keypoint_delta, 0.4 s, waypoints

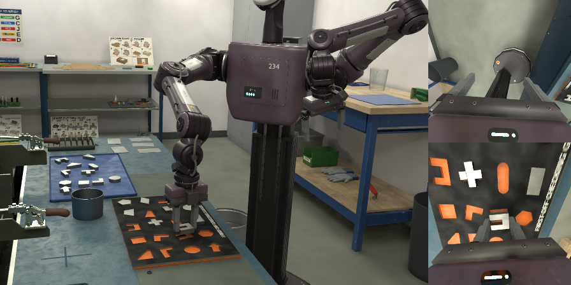R -55 579 1269, 0 100 0, 88 0 48, 42. L 351 341 1467, 17 96 21, -91 23 -34, 110. Base. Camera 621, 1 26 97, 100 -4 0

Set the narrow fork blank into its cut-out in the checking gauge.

R498500501509500505491500495 L500500500500500500500500500 B500500500
